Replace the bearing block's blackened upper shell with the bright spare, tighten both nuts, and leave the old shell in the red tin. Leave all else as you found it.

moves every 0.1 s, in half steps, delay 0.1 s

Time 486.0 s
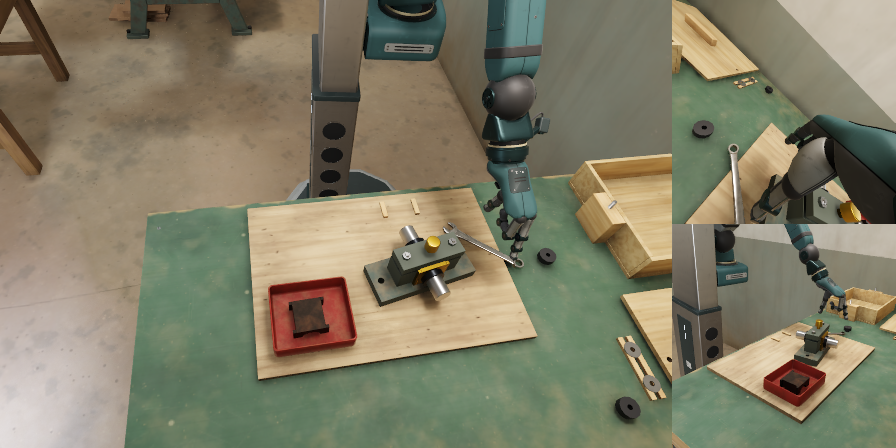C555 R586653356502600498519497402066t515492624i516603625m506543575e564534440

R502500500500502498500t500512501i500489501
R506502499499506494500t500516499i500488501
R508504499497510491500t500516496i500488499
R509506497498510489500t500512489i500491491
R509506497498510489500t500512484i500489484
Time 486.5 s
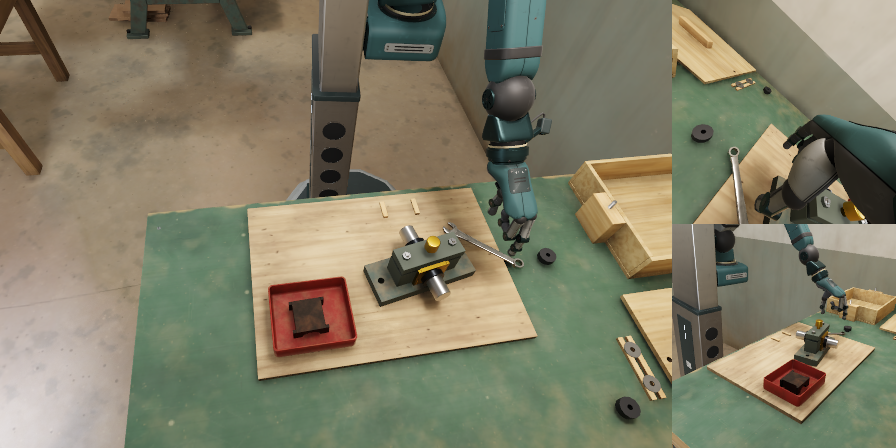C555 R588654355506600497515496401048t516504623i515591626m506544574e564535440

R511504498498510489500t501512487i501489484
R511504498498512489500t500509492i501490490
R509504497498512488500t500503497i500497496
R509506497500510490500t500504499i500498499
R508506499500510490500t500501499i500498499
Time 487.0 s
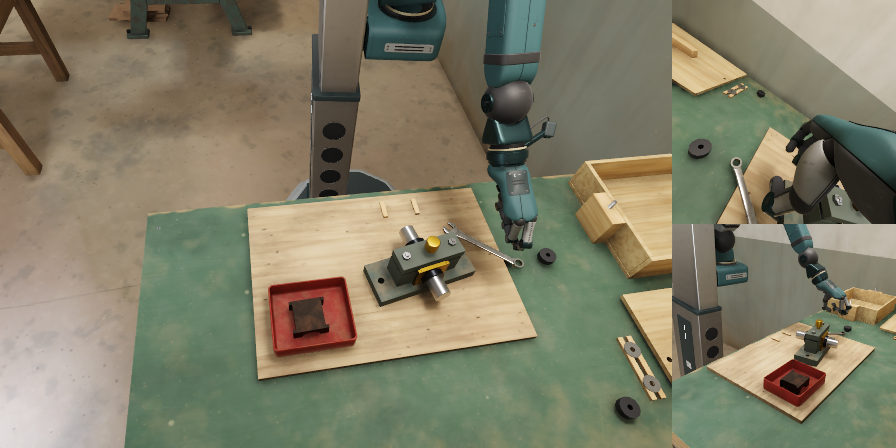C555 R590655355515599494505493400026t516519607i516575608m506544574e565536439

R508506499498510489500t500505499i501494498m500500498
R508506499498510488500t500499500i500498500m501500500
R511504498498510488500t501505499i501494499m500500498
R511504498498510488500t500499500i500499500m500500501
R511506498498510488500t500504499i501495499m500500498
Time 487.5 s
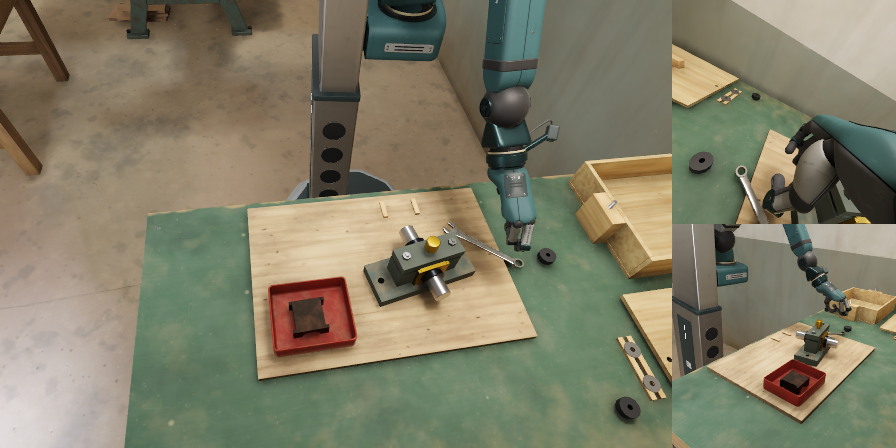C555 R593656354524597491495492400021t516521606i517571607m507544573e566537438

R508506499500510488500t500499501i500503501m500500501
R509506497500510488500m500500501
R511506498498510488500
R511506498498508488500
R510504500498508489500
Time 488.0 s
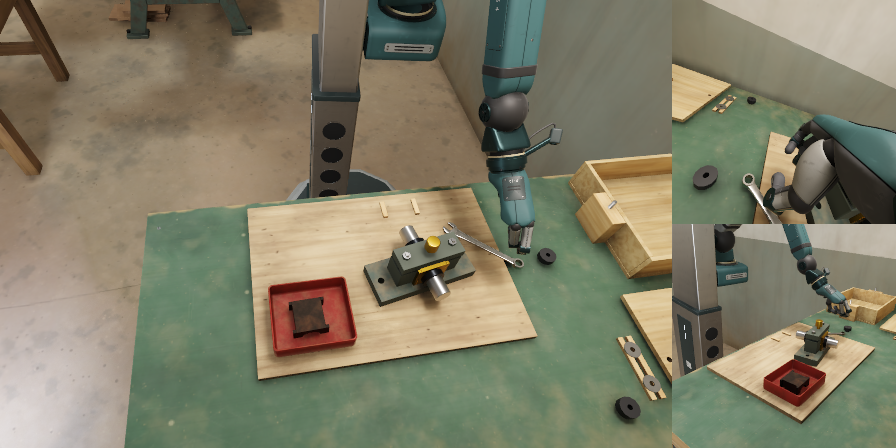C555 R596658353534593488485492401020t517523606i517571607m506544574e567539436

R508504499500510488500
R508506499500510488500
R509506497498510488500
R511506498498508488500
R511506498500508488500
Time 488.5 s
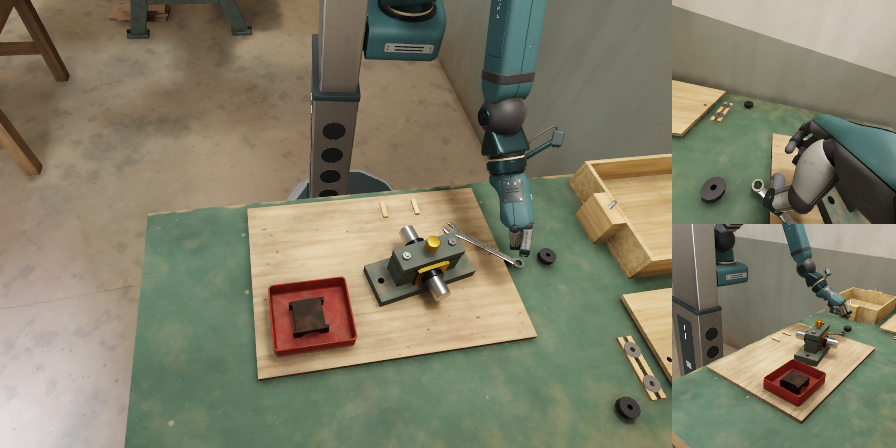C555 R598659353542589484476493403020t517522607i517572607m506544574e568540435

R509506497500508488500
R508506499498510488500
R508506499498508488500
R510506500500508488500
R511508498500508488500
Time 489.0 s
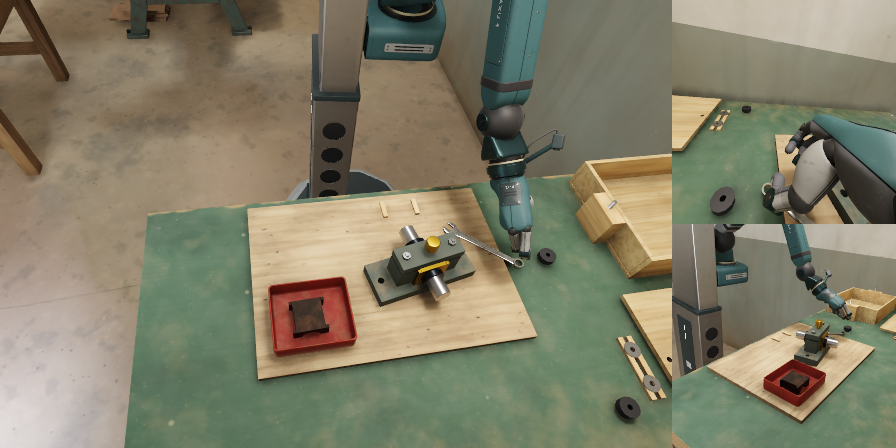C555 R601660352550584479468496405020t517522607i517572607m506544574e569542433

R511512498500508488500
R508516499498508488500
R508522499498508488500
R506534499500506490500
R504544499
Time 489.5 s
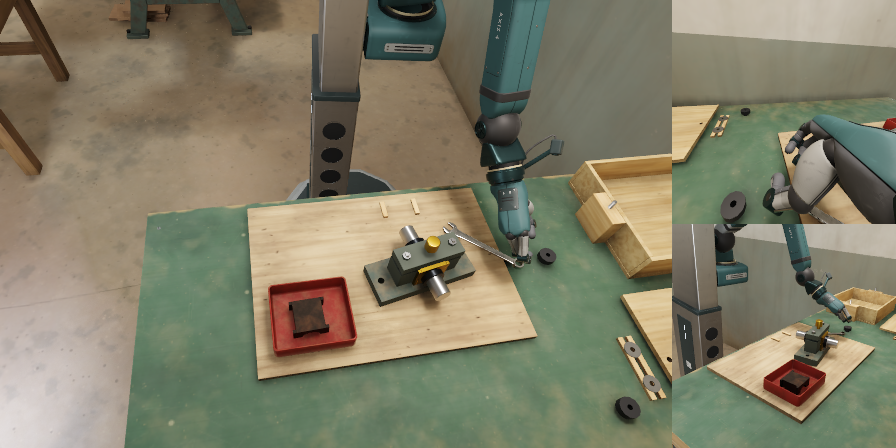C555 R604663352557578475461499408020t517522607i517572607m506544574e571546430

R500546500
R500536500
R498518500
hold
hold
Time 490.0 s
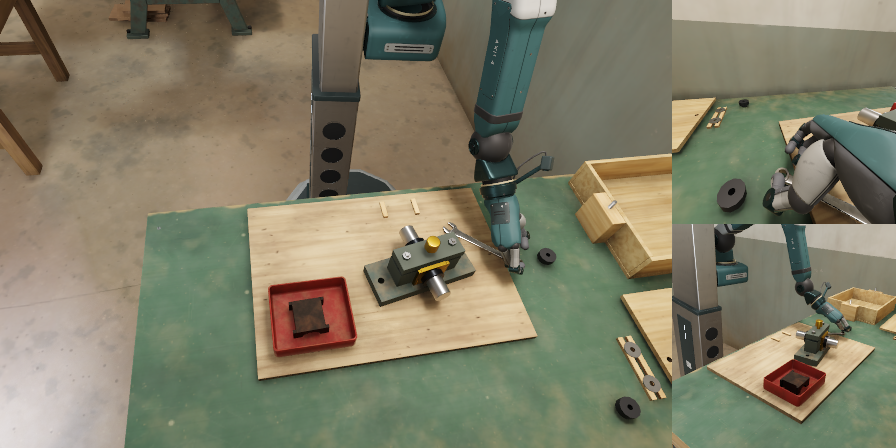C555 R605673351559577474460500408020t517522607i517572607m506544574e573553425

R500500500
R500504500
R502512500
R502518500
R502522500500500498500
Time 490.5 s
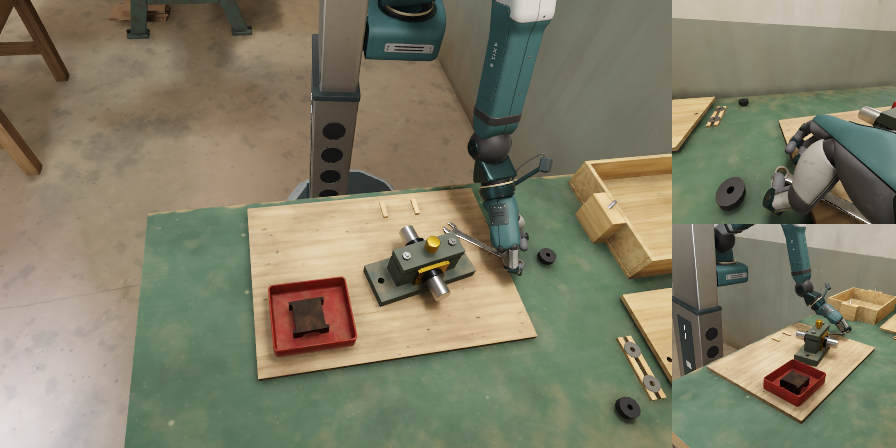C555 R605674351559577474460500408020t517522607i517572607m506544574e573554425

R502522500
R502520500
R500514500
R500508500
hold
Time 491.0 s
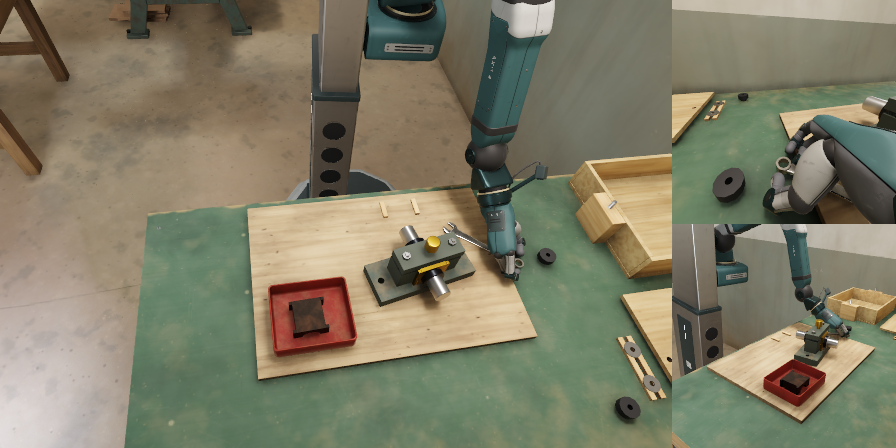C555 R605679351559576474460500408020t517522607i517572607m506544574e574558422

R500500500
hold
Rt501505500i500495500
hold
Ri500495500
Ri501495500
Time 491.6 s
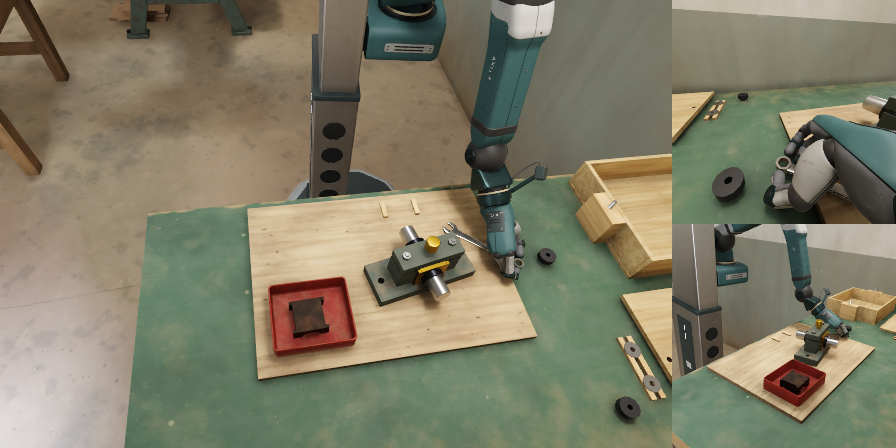C555 R605679351559576474460500408015t517526607i517568607m506544574e574559422

Rt500501500i501495500
Rt499498500i500495500
Rt499496500i500495500
Ri500495500
Ri501495500
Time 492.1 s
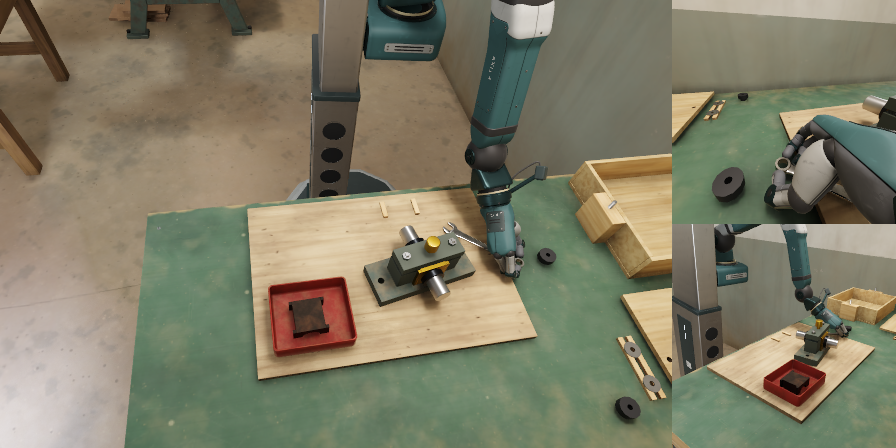C555 R605679351559576474460500408012t517525607i518561608m506544574e574559422

Ri501495500
Ri501495500
Ri500495500
Rt500501500i500499500
Rt500504499i500499498m500500499
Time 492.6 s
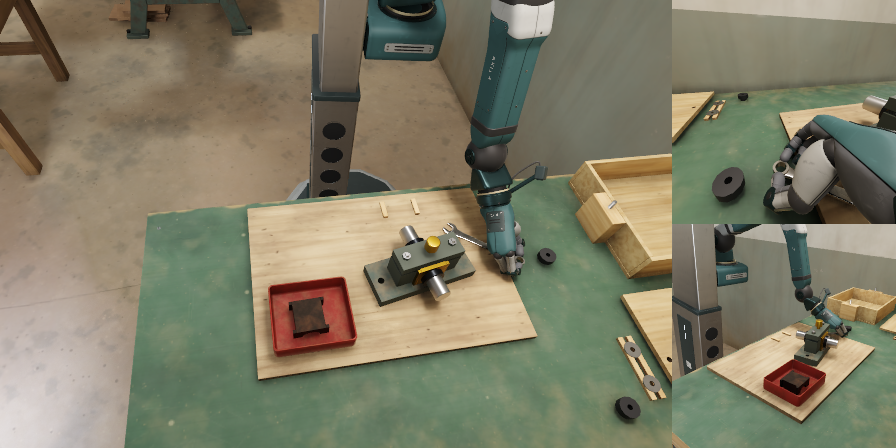C555 R605679351559576474460500408011t517523607i519555608m506544574e574559422

Rt501506498i501497497m500500497
Rt501507498i501495497
Rt500505498i501493496m500500497
Rt500505498i502491496m500500497
Rm500500497
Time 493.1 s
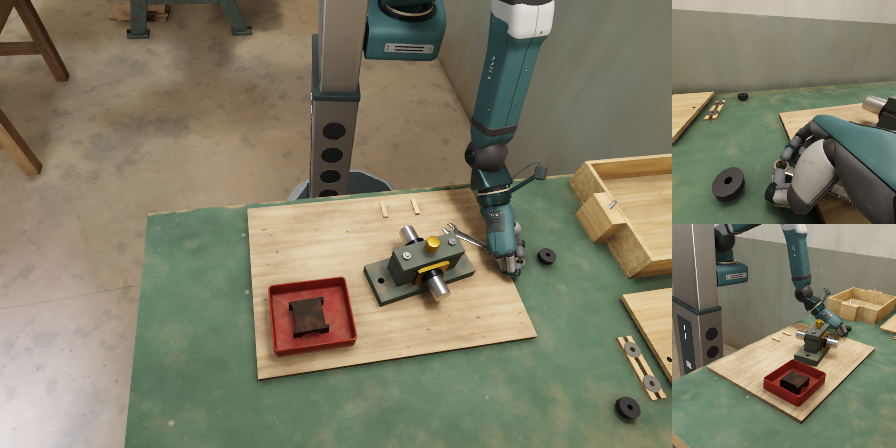C555 R605679351559576474460500408008t518528607i518557609m506544571e574559422

Rm500500497
hold
R500494500m500500497
R500480500
R498464502
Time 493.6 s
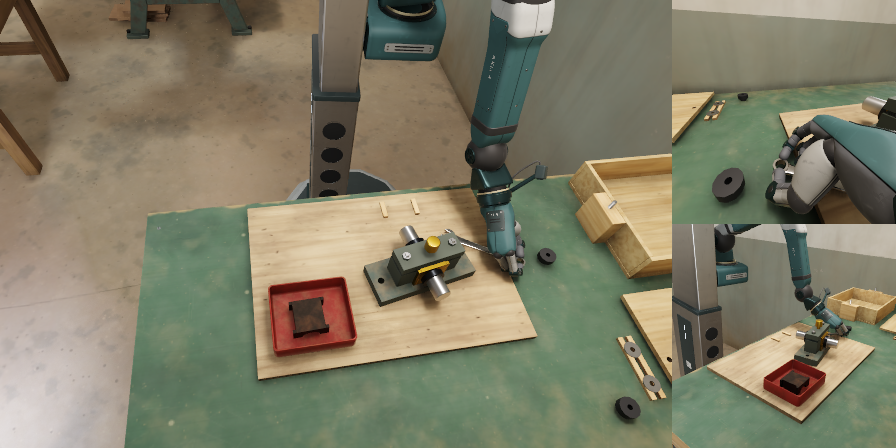C555 R605678351559576474460500408007t518529607i521557610m506544566e574558422

R493450503500500502500m500500497
R489442506
R487440508501500504500
R484442512503500505500m500501499
R480444513503500505500
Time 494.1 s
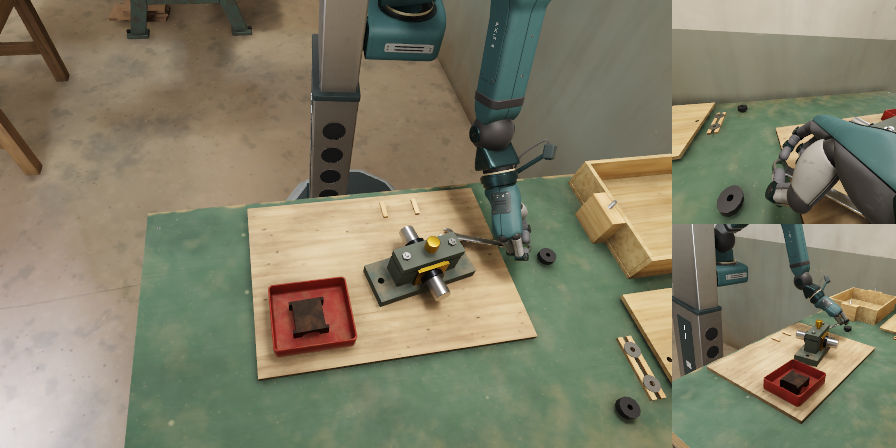C555 R602665353558578474460500408007t518528608i521557609m506544563e571548429

R475446514503500507500
R473448516503500507500
R469450517503500509500
R467456519503500509500
R467460519505500509500t499502497i499492495
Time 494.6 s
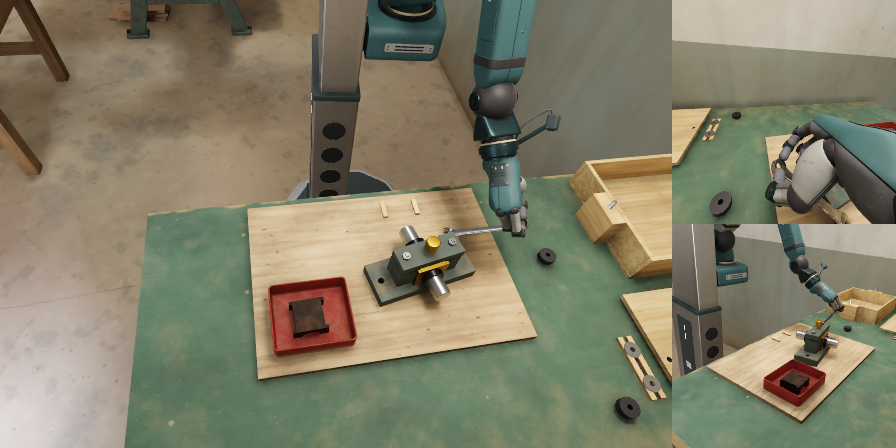C555 R595652357553581476460500408007t518528608i521557609m506545563e566536439

R465464519505500509500t499500498i499494496
R462468520505500509500m500500501
R462472520505500509500i501493496
R460474520505500509500t500503498
R460478520503500509500t500504498
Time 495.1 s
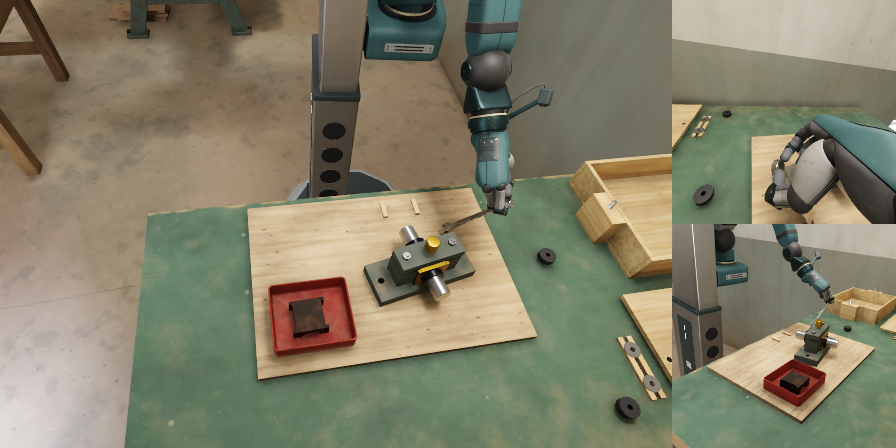C555 R585643362547586479460500409009t517527607i518556608m506545563e561528448

R460480522503500509500i502493496
R460482522505500509500t500505497i502492495m500500499
R462480520505500507500t499503497i501493496
R467476517503502505500t499501497i500495497
R476478512502502502500t499500498i500496498m500500501
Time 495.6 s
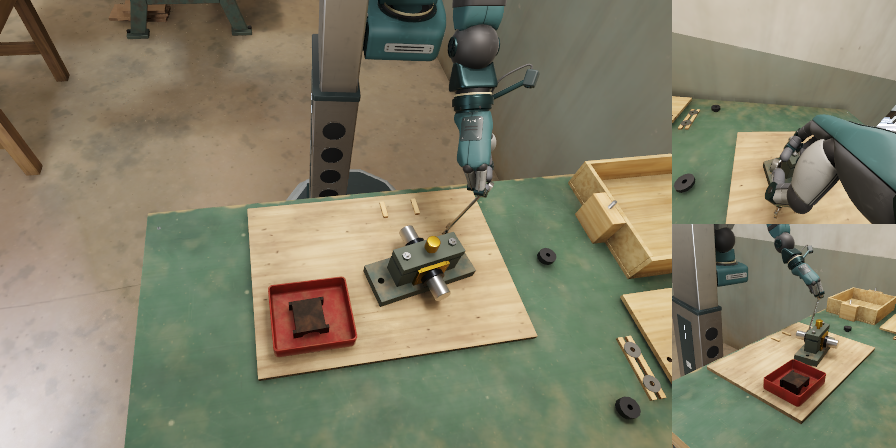C555 R575638368541589482459500409008t518528608i519556608m506545563e557523457

R487486506t499501498i501495497m500500502
Rt499502499i501494497m500500501
R498500498500500500500t500503498
Rt500504498i501494496m500500499
R502500502t500505497i502493496
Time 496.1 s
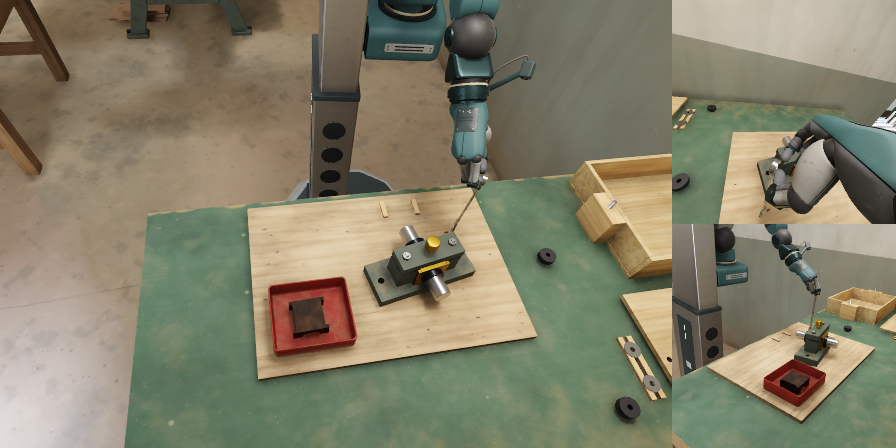C555 R573636369540590482458500409008t517527607i519555608m506545564e555521460

R503500505502496502500
R505500505501494504500
R505500505501492506500
R507500507501492506500
R507500507501492506500
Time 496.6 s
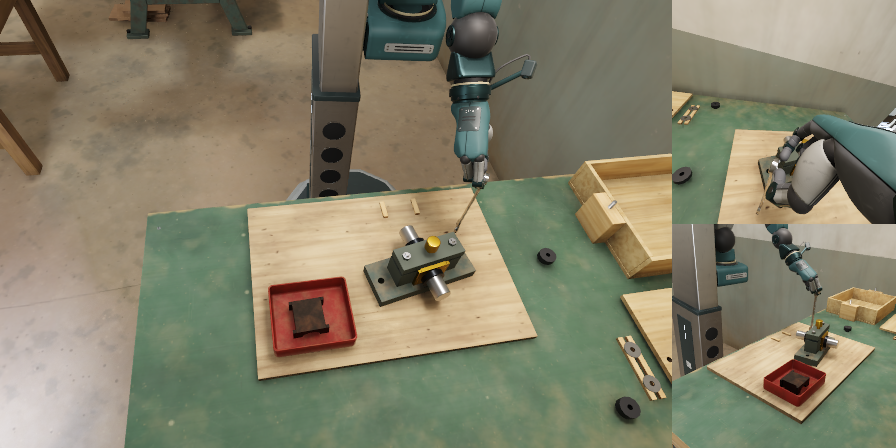C555 R574636370538591484462499407007t517528607i520556609m506545563e556521461

R507502505503492507500
R507502505503492507500
R507500505501492504500
R507500507501492504500
R507500507501492506500
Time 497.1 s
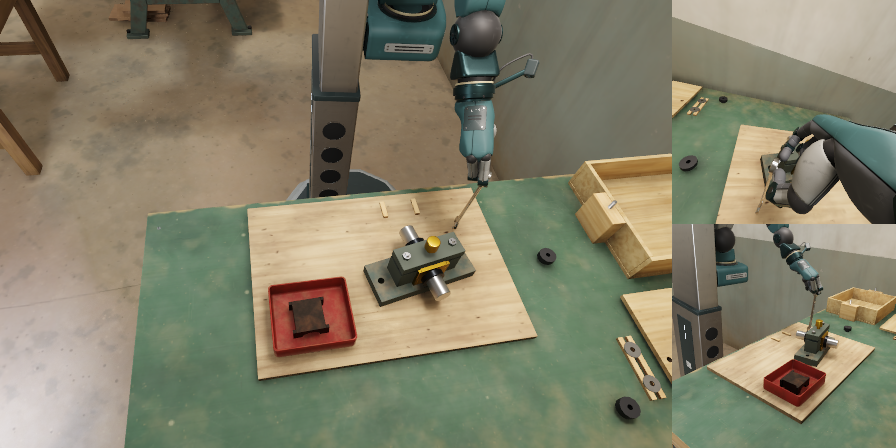C555 R575637371534593488469499405007t517528607i520556609m506545563e556521461

R507500507501492506500
R507500507503492507500
R505502507503492505500
R505502505501492504500
R507502505501492504500
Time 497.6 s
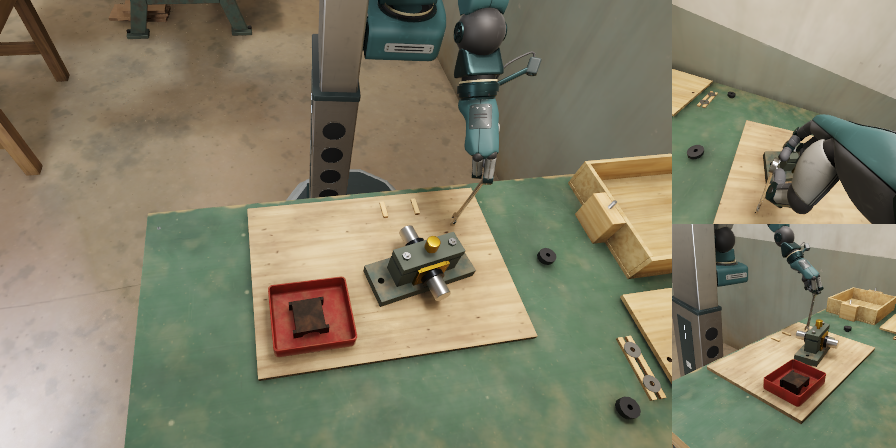C555 R576637373530595492476499403007t517528607i520556609m506545563e556521462

R507500507501492506500
R507500507501492506500
R507500507501492506500
R507500505503492507500
R507500505503492507500
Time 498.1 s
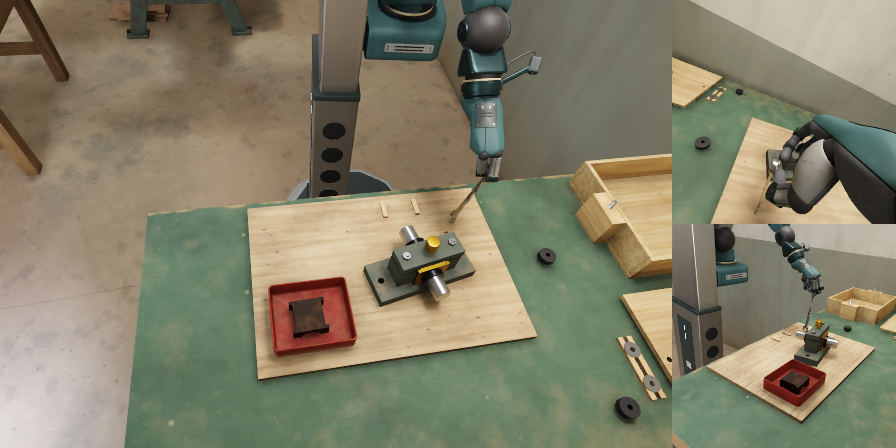C555 R578638375525597495483499401007t517528607i520556609m506545563e557520463

R507502507501492504500
R505502505501494504500
R502500502
hold
hold
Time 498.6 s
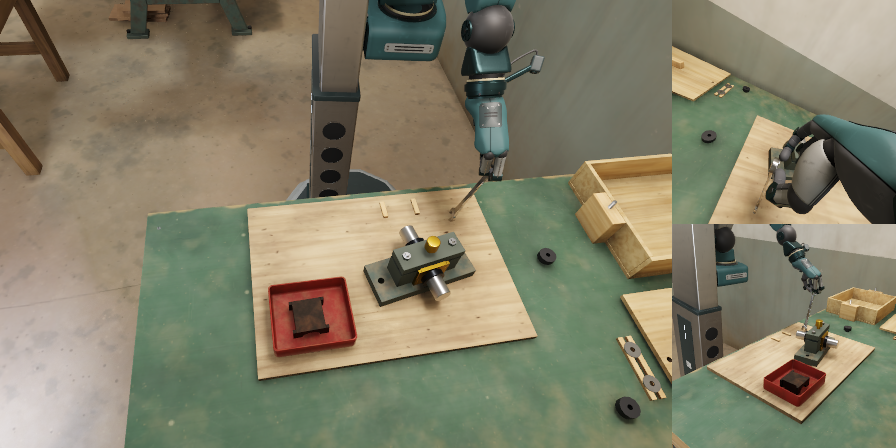C555 R579638376522598498488500401007t517528607i520556609m506545563e557520463

R491500503500500502500
R481502505
R475502506499500504500
R471502505501500506500
R469504505501500506500
R468506507501500506500
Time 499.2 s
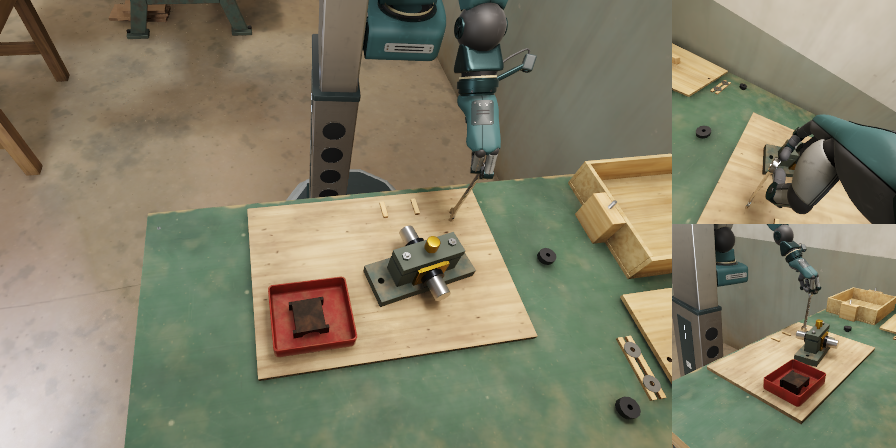C555 R574638377520598497488500401007t517528607i520556609m506545563e556520464

R468508507501500506500
R468508507501500506500
R468508507501500506500
R468508507501500506500
R468508507503500507500
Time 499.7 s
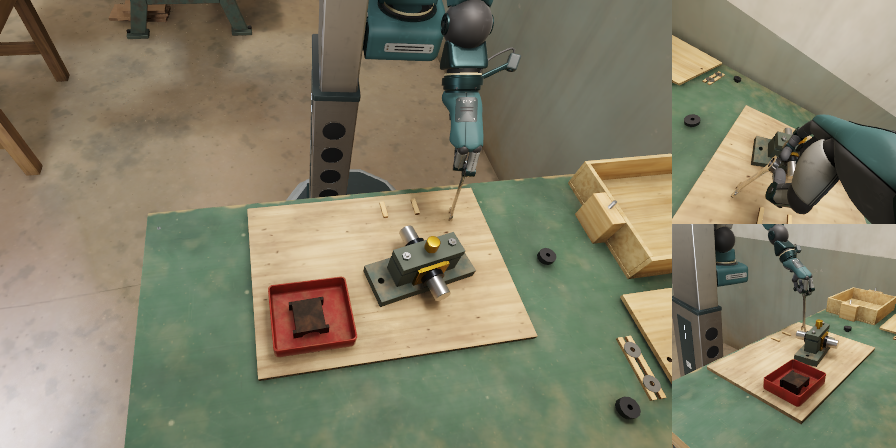C555 R567638379515599498488499401007t517528607i520556608m506545563e554519465

R469508505503500507500
R469508505501500506500
R468508507501500506500
R468508507501500506500
R469508505501500506500
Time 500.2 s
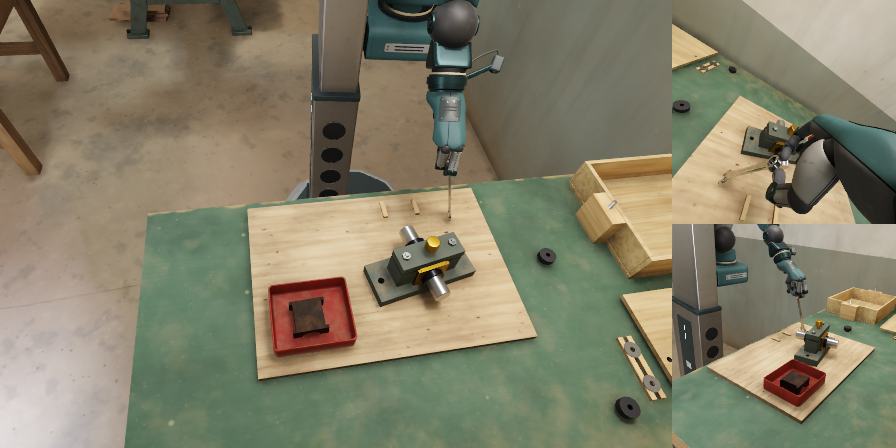C555 R559640380510599499488500401007t517528607i520556608m506545563e552519465

R469508505
R469508505501500506500
R469510505501500506500t501503497
R471512505501500506500
R471514505
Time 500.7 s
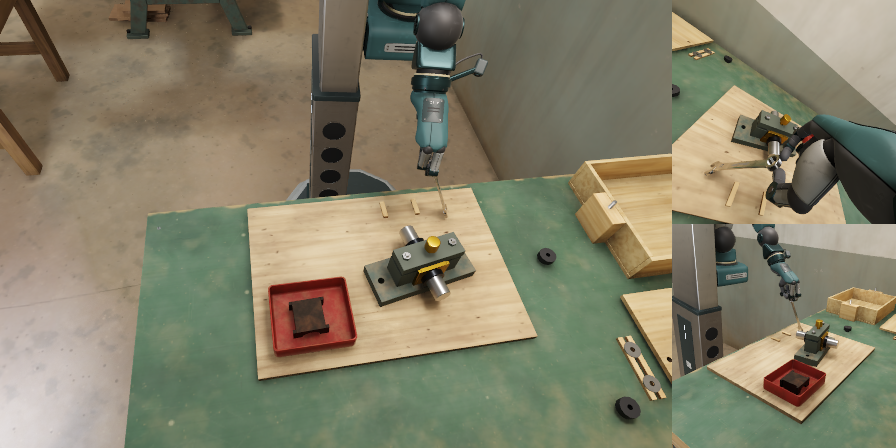C555 R551642382505600499489500401007t517528607i520556609m506545563e551520464

R471516505501500506500
R471516505501500506500
R471518505501500506500t500502498i500493496
R473520506t499500498i499495497
R473520506499500506500m500500501
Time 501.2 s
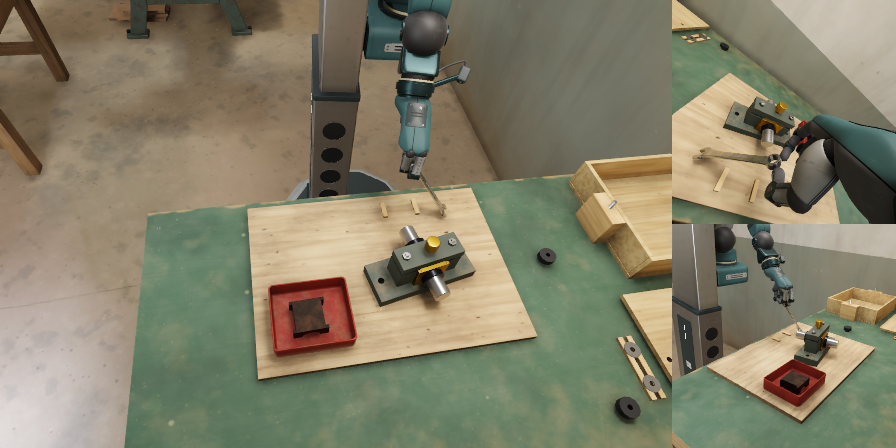C555 R544646383501600500489500401007t519528607i520556609m506545563e549521461

R473522506501500506500t499500499m500500502
R473524506
R473526504501502504500t499502500i500498500m500500502
R473528504499500506500
R475530504499500506500t500502499i500498500
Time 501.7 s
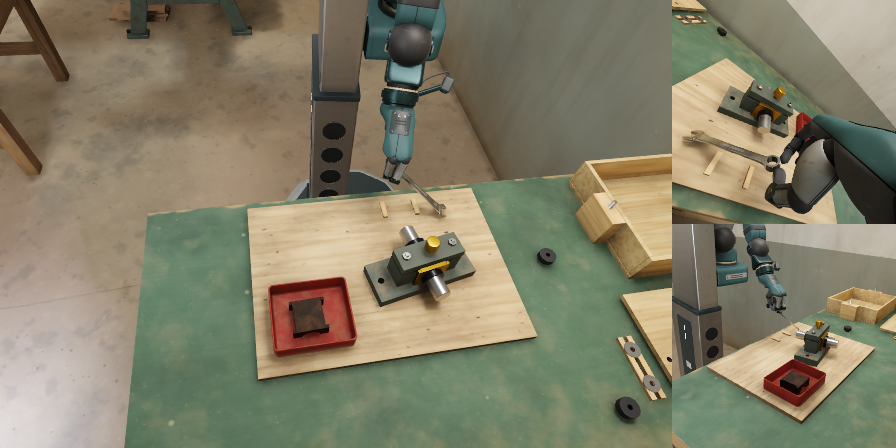C555 R537652384497600501488500401005t517528606i519552606m506544565e546523456

R477532506t500502499
R477534504501500504500i501498499
R479536505501500504500t500502500i500498500
R481536505t501503500i501497499
R485530504500500502500t501502500i500498500m500500499
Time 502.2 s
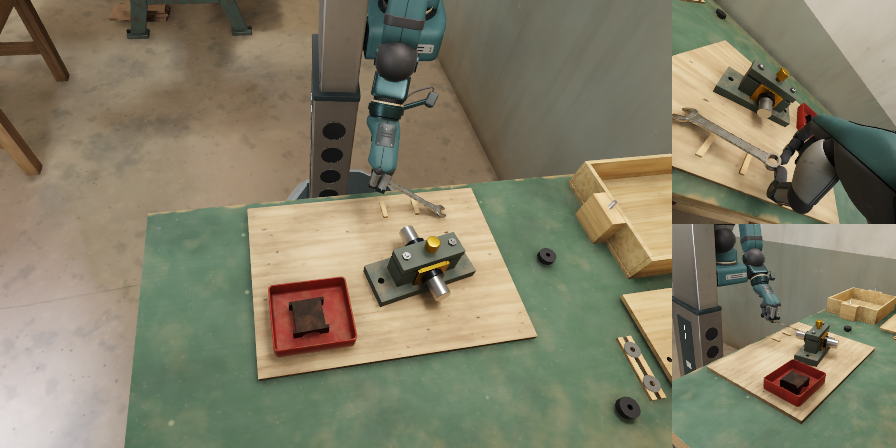C555 R531661385493600501488500401001t517531605i520550606m506544566e542528449

R491516503t501502500
Rt500502500m500499500
R500500502500500500500m500500501
R500502500t500502500
R498510500
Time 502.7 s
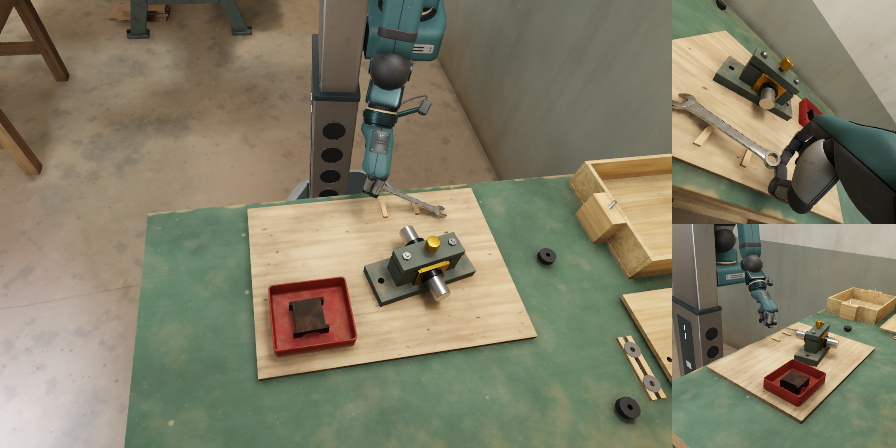C555 R530665386492600501488500401000t518534606i520548606m507544565e541530446

R496518499500502500500t500502499
R494524501t500502499
R494526501
R496526501
R496526501
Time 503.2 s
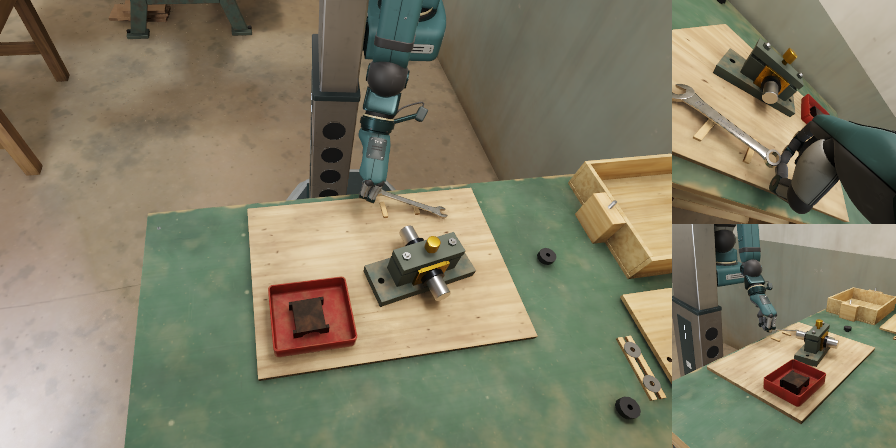C555 R529670386492600501487500401000t518536605i520548607m507544566e539533442

R496526501500502500500
R496526501t500502499i500499499
R496526501i500498499m500500499
R494522501500502500500t500503499m500500498
R486512502500504500500t501504499i501497498
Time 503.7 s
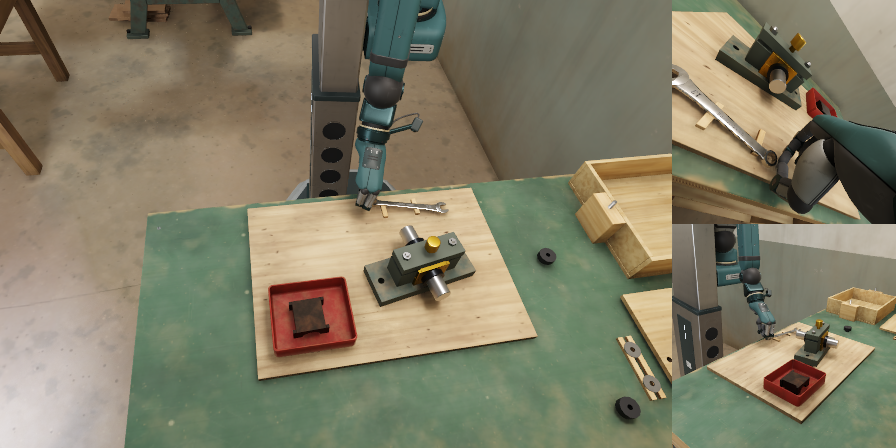C555 R527676386492600501486500401000t518536605i520548606m507544566e537538436

R481500503500504500500i501497498m500501498
R485486504500504500500m500501498
R491476503t500499500i499501500
R496472501m500499501
R498472500m500499503
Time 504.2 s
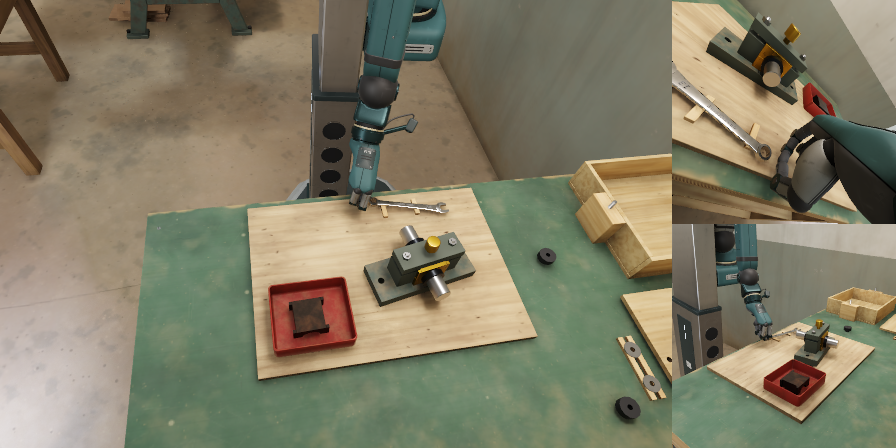C555 R524676387492600502483500401000t518537605i521548606m507545563e536538437

R498474500t500501500m500499504
R498476500t500503499i500497499
Rt501505498i501495498m500500501
Rm500501498
R500500500t500501499i500499499m500500497
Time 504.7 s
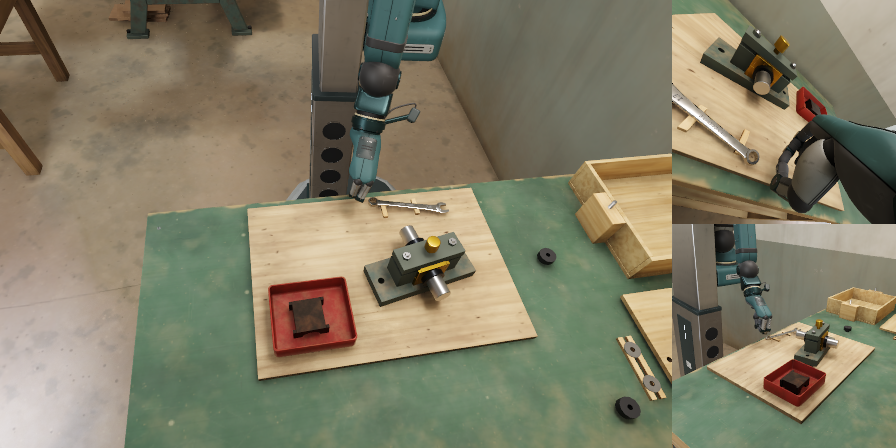C555 R524670387492600502483500401000t518537605i520549607m507544566e537533442

Rt500499500i500501500m500501498
Ri499502501
Rt500496505i498509509m500498506
Rt499481517i496527519m499502531
Rt501464519i498543518m497522553
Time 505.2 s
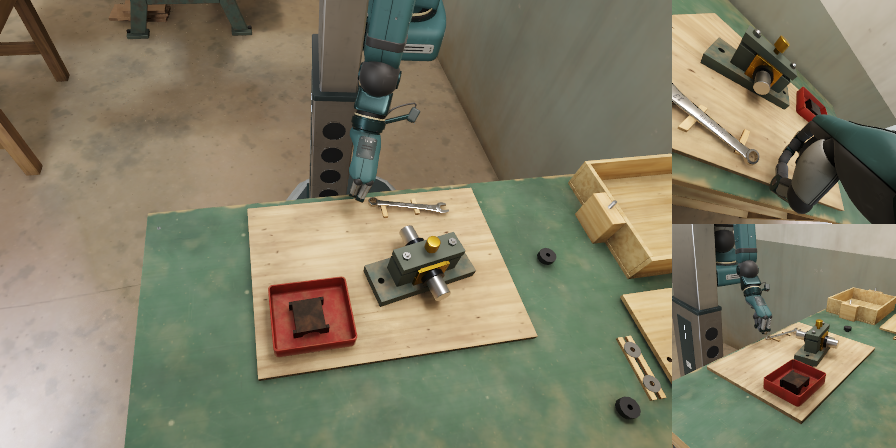C555 R524670387492600502483500401000t518536606i519551609m507544565e537533442

Rt497460512i502543508m495558553
Rt500472504i504531499m498561532
Rt498486499i505515497
Rt499493499m502517500
Rt499496499i501502500
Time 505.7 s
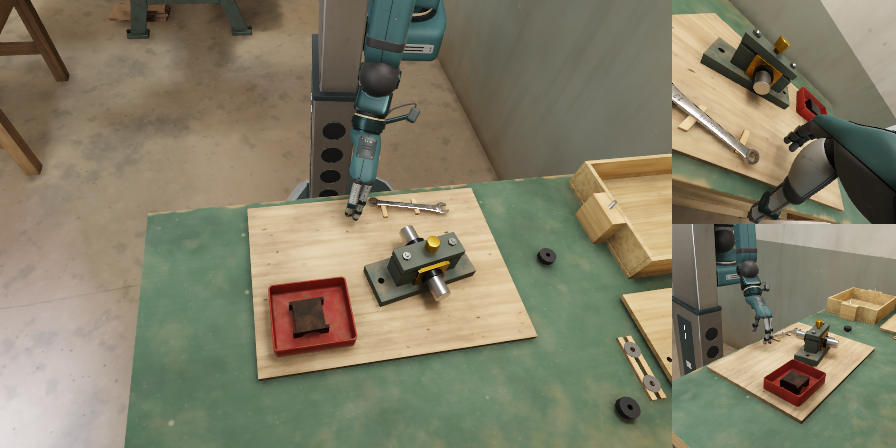C555 R524670387492600502483500401096t517492624i520604625m503601626e537533442

R504498501t499509501i500489501m500491500
R520496499498498498500t500514501i500484501m500489500
R537494498499498496500t500513501m500489500
R543494497499496496500t500508500i500490500m500489500
R545494497499496496500t500504500i500489500m500488500
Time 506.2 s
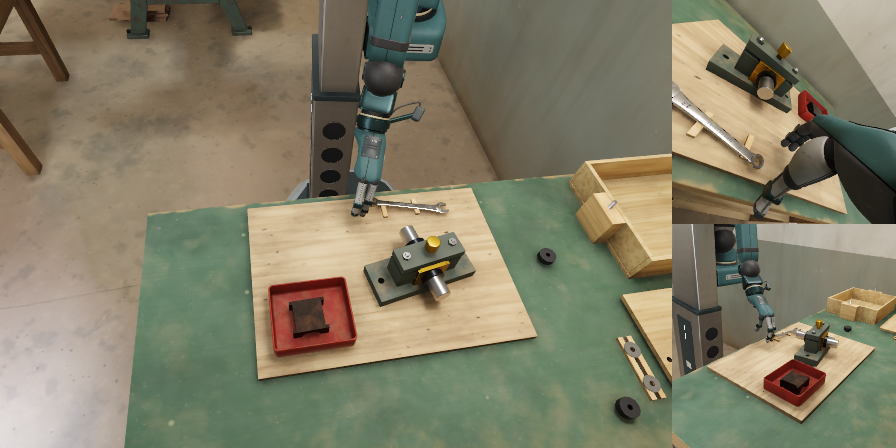C555 R528669386493600501484500401078t515500624i521590626m504595626e539533442

R545494497499496496500t500503499i500488500m500488500
R545494497499496496500i500489500m500488500
R545492497499496494500t500507499i500489500m500488500
R547492497499496494500t500509500i500495500m500489500
R547492497501494494500t500509500i500495500m500494500
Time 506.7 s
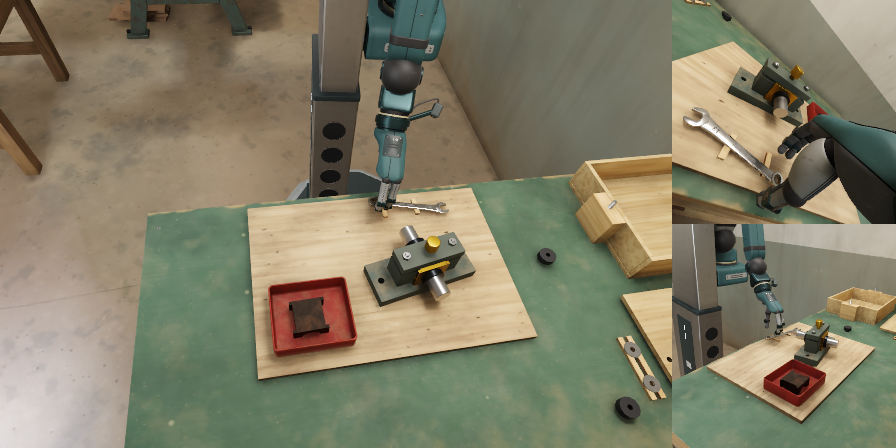C555 R539667386497600500488499401055t515507625i521575626m504577626e544531443

R545494497501494496500t500510500m500496500
R543494497499496496500t500511500
R539496498499496496500t500505499i500495499m500497499
R525498498i500500499m500500499
Rt500502500i500501500
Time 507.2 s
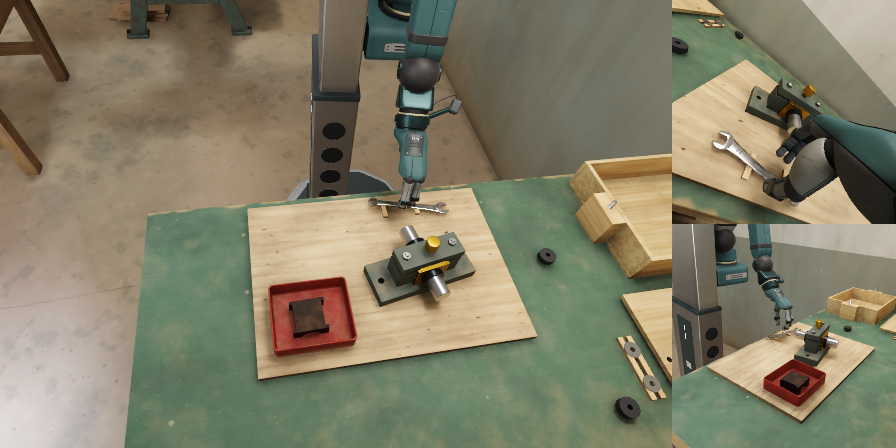C555 R549666385501600499492499400033t516521625i521569626m504570626e549530444

Rm500501500
hold
R502502500
R500514500
R500526500
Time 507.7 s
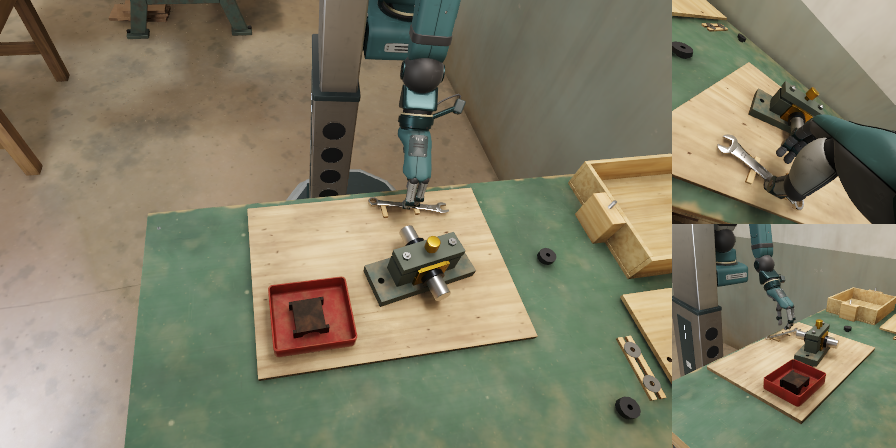C555 R551666385502600499493499400032t516523625i521570625m504570625e550530444

R500532500
R500532500
R500528500
R500522500
hold
